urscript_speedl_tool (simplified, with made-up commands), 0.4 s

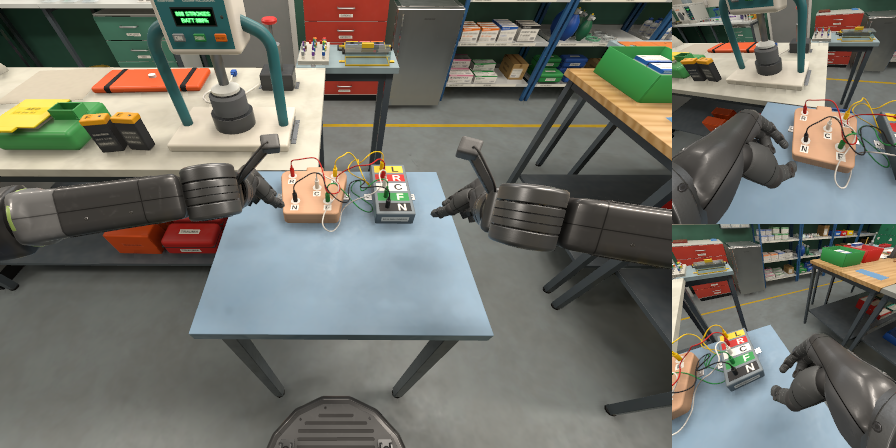R 209 396 378, -41 82 40, 72 1 70, 11, tips 15 28 125, 15 65 125, 7 43 74, -10 40 66, -21 39 59. L -129 417 428, 43 85 29, 54 1 -84, 12, tips 15 -28 124, 15 -66 125, 6 -44 74, -10 -40 66, -21 -39 60. Base. Head 0 49. Camera 557, 0 76 65, 100 0 0

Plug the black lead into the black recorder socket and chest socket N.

right: speedl(in_tool([0.001, -0.002, -0.001, 0.00, 0.00, 0.00]), a=5)
right: rq_move(225)
right: set_thumb([0.000, 0.000, 0.000])
right: set_index([0.000, 0.000, 0.000])
right: set_middle([0.000, 0.000, 0.000])
right: set_ring([0.000, 0.000, 0.000])
right: set_little([0.000, 0.000, 0.000])
left: speedl(in_tool([-0.079, -0.021, -0.107, 0.22, 0.14, -0.39]), a=5)
left: rq_move(224)
left: set_thumb([0.000, 0.000, 0.000])
left: set_index([0.000, 0.000, 0.000])
left: set_middle([0.000, 0.000, 0.000])
left: set_ring([0.000, 0.000, 0.000])
left: set_little([0.000, 0.000, 0.000])
set_base([0.000, 0.000, 0.000])
set_head([0.00, 0.00])
